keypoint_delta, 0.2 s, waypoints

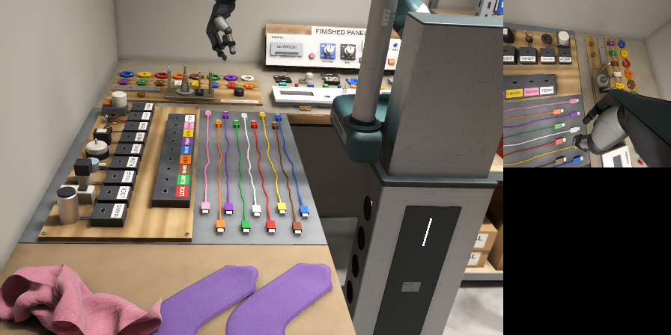R -43 406 1367, 42 80 -43, -56 60 57, 14, tips 15 26 125, 15 67 125, 6 44 75. Base. Camera 608, 3 49 87, 100 -6 0

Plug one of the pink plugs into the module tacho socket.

R501499497502498497497504503t500500500i500501500m500499500 B434500501
